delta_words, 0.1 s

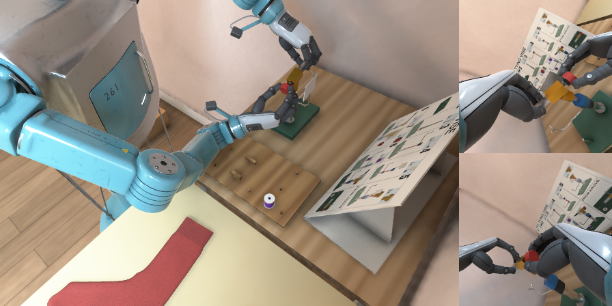R 103 552 611, 60 -34 72, 75 -9 -66, 21, tips 16 28 124, 24 63 126, 6 64 125. L 157 517 674, 38 92 10, -69 21 70, 12, tips 15 -32 124, 23 -59 126, 6 -59 125. Base. Camera 1507, -5 79 60, 100 7 0

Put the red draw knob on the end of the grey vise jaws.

R right 3 up 2 away 4 tipaway 0 close 15t502522492i498487496m500490496 L down 2 tipaway 0 close 12t505482494i498511496m500507497
